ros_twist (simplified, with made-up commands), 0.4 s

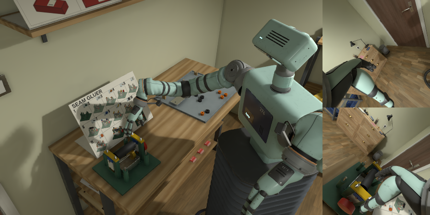R 523 -221 194, -2 0 -100, 82 57 -1, 76, tips 12 -5 105, 20 84 106, 5 82 107. L 318 391 476, 0 0 -100, -94 -34 0, 81, tips 13 10 103, 18 -89 104, 3 -90 105. Base. Camera 608 659 992, -18 -77 -61, -97 23 0

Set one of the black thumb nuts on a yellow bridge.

right_twist: {linear: {x: 0.000, y: 0.000, z: 0.009}, angular: {x: 0.00, y: 0.00, z: 0.00}}
right_gripper: {position: 0.081}
right_thumb: {thumb_x: 0.000, thumb_y: 0.000, thumb_z: 0.000}
right_index: {index_x: 0.001, index_y: 0.006, index_z: -0.003}
right_middle: {middle_x: 0.001, middle_y: 0.003, middle_z: -0.001}
left_twist: {linear: {x: 0.000, y: 0.000, z: 0.000}, angular: {x: 0.00, y: 0.00, z: 0.00}}
left_gripper: {position: 0.081}
left_thumb: {thumb_x: 0.000, thumb_y: 0.000, thumb_z: 0.000}
left_index: {index_x: 0.000, index_y: 0.000, index_z: 0.000}
left_middle: {middle_x: 0.000, middle_y: 0.000, middle_z: 0.000}
cmd_vel: {linear: {x: 0.000, y: 0.000}, angular: {z: 0.000}}
